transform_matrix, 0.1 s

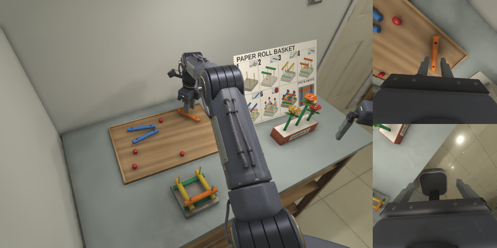R 441 -58 1049, 0 0 -100, 0 -100 0, 110. L 593 494 878, 0 0 -100, 95 -30 0, 29. Base. Camera -128 320 1557, 67 17 -72, 28 -96 4
right matrix: 1.000 0.000 -0.002 0.441 0.000 -1.000 -0.001 -0.058 -0.002 0.001 -1.000 1.049; gripper: 0.110
left matrix: 0.300 0.954 -0.001 0.593 0.954 -0.300 0.002 0.494 0.002 -0.001 -1.000 0.878; gripper: 0.029
base: 0.000 0.000 0.000

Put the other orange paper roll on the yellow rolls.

right matrix: 1.000 0.000 -0.001 0.442 0.000 -1.000 0.000 -0.058 -0.001 0.000 -1.000 1.049
left matrix: 0.298 0.955 0.001 0.593 0.955 -0.298 0.003 0.494 0.003 0.000 -1.000 0.875
